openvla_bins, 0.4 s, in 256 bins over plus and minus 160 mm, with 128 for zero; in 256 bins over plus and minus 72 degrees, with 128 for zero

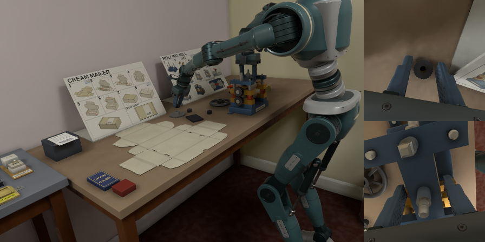R 325 -208 1392, 10 93 35, 73 16 -66, 54. L -26 -95 1594, -23 79 57, 62 -33 71, 35. Base. Camera 471, -10 -93 -34

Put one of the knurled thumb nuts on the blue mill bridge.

128 128 128 128 128 128 125 128 128 128 128 128 128 0 128 128 128
